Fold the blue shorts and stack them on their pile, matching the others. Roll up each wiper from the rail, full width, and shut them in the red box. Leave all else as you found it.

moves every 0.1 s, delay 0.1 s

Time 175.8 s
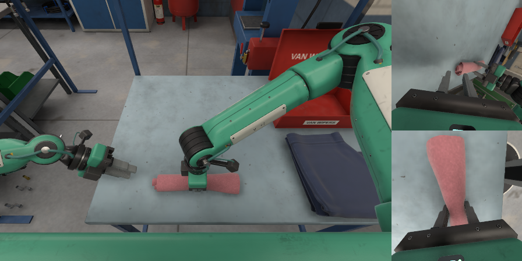C552 R503643310500600500499500400038e583550336 L454631311574567500566426513030e342558264 E500552

R501500499
R501499499500500500497
hold
R501499499500500500497
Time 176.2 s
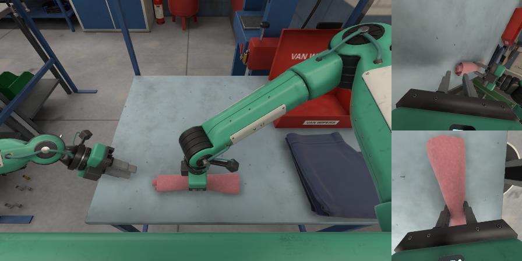C552 R504643310501600500499500400032e584550336 L454631311574567500566426513030e342558264 E500552

hold
R500500500500500500497
Re497498500
R501499499500500500497
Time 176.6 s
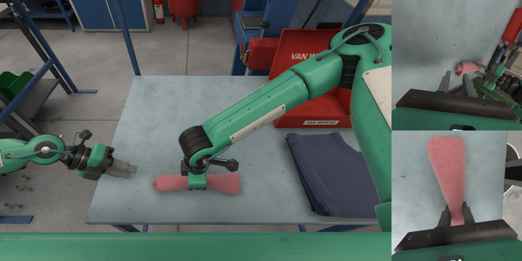C552 R503643310501600500499500400026e583549336 L454631311574567500566426513030e342558264 E500552

hold
R501499499501500501497
hold
R501500499500500500497
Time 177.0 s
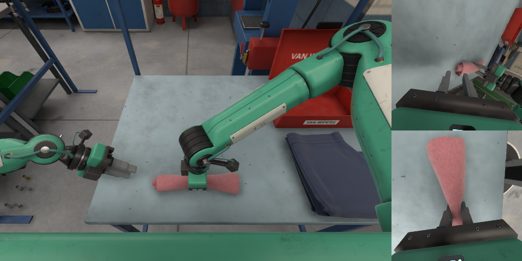C552 R503643310500600501499501400020e583549336 L454631311574567500566426513030e342558264 E500552

hold
R501500499500500500497
R501499499
hold
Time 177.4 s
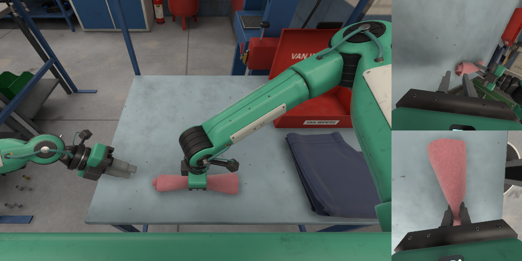C552 R504643310500600500499500400015e583549336 L454631311574567500566426513030e342558264 E500552

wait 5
R501495500
R501489500
R501483500500500500503
R502479501
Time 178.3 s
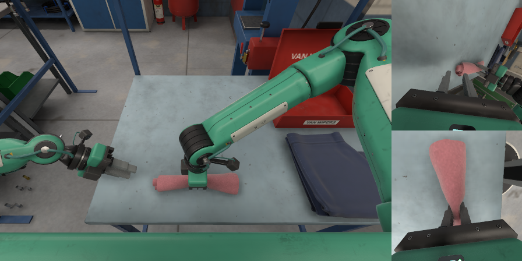C552 R504640310500600500499500400017e584546335 L454631311574567500566426513030e342558264 E500552

R502477501500500500497
R502476501
R503477500
R502477501e505483496
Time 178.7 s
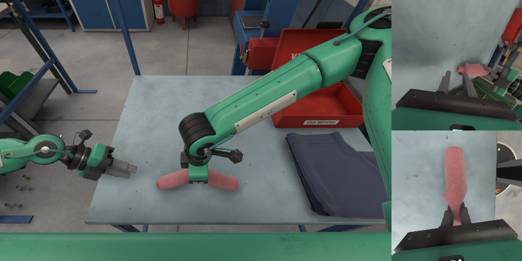C552 R504631311500600500499500400016e587540334 L454631311574567500566426513030e342558264 E500552

R502481500
R501486500
hold
hold
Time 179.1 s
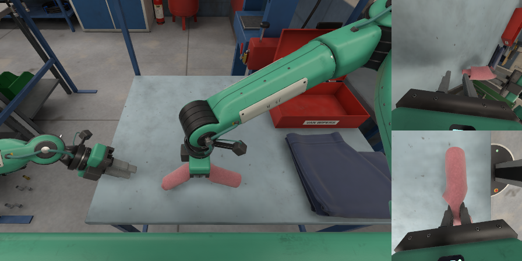C552 R504624311500600500499500400016e588536333 L454631311574567500566426513030e342558264 E500552

R501499499
hold
R501499499
hold
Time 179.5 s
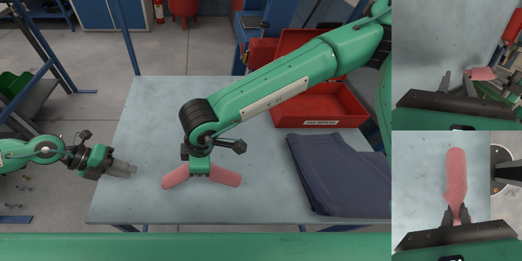C552 R504624311500600500499500400016e588536333 L454631311574567500566426513030e342558264 E500552

hold
R502500500
hold
hold
hold
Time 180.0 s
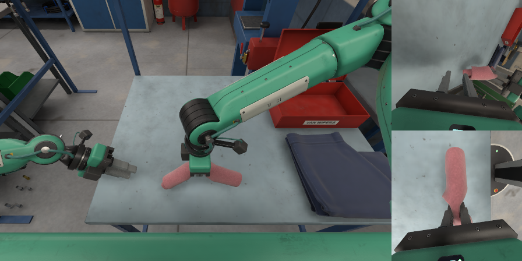C552 R505624312500600500499500400016e589536333 L454631311574567500566426513030e342558264 E500552

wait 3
R501503498
R500507498
R500512498
R500515498
